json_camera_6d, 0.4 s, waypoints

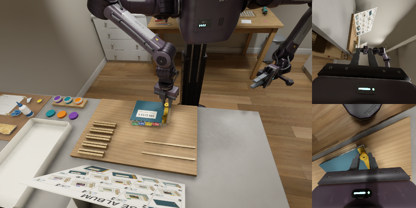R 56 1 805, 7 67 74, 87 32 -38, 26. L 481 -99 761, -85 43 -30, -8 -68 -73, 24. Base. Camera 663, -8 -67 -73
{"right": {"position": [0.056, 0.001, 0.805], "rotation": [0.491, -0.669, 0.558, 0.868, 0.323, -0.377], "gripper": 0.026}, "left": {"position": [0.481, -0.099, 0.761], "rotation": [0.515, 0.601, -0.612, -0.081, -0.676, -0.733], "gripper": 0.024}, "base": [0.000, 0.000, 0.000]}

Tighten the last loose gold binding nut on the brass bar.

{"right": {"position": [0.056, 0.002, 0.804], "rotation": [0.879, -0.392, 0.271, 0.471, 0.628, -0.620], "gripper": 0.000}, "left": {"position": [0.481, -0.099, 0.761], "rotation": [0.515, 0.602, -0.611, -0.080, -0.676, -0.733], "gripper": 0.024}, "base": [0.000, 0.000, 0.000]}
